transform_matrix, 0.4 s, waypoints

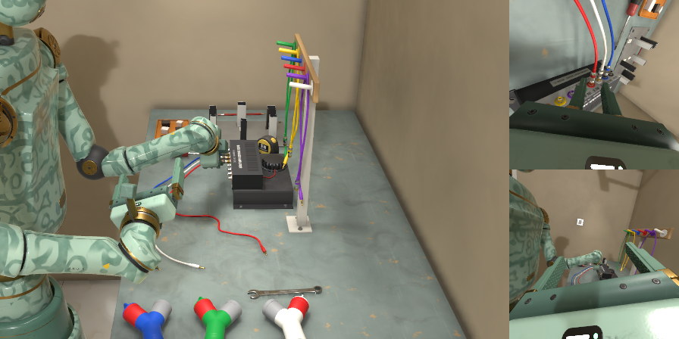R 389 -257 1136, 7 96 26, 91 -17 39, 110. L 527 316 885, 25 71 -66, 3 67 74, 27. Base. Camera 506 -1424 1759, 6 88 -46, 100 -5 3
right matrix: -0.415 0.907 0.068 0.389 -0.208 -0.168 0.964 -0.257 0.886 0.386 0.258 1.136; gripper: 0.110
left matrix: -0.967 0.026 0.254 0.527 0.204 0.673 0.711 0.316 -0.153 0.739 -0.656 0.885; gripper: 0.027
base: 0.000 0.000 0.000

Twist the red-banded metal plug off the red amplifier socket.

right matrix: -0.415 0.907 0.068 0.389 -0.208 -0.167 0.964 -0.257 0.886 0.386 0.258 1.136
left matrix: -0.972 -0.001 0.233 0.529 0.167 0.697 0.698 0.320 -0.163 0.717 -0.677 0.880
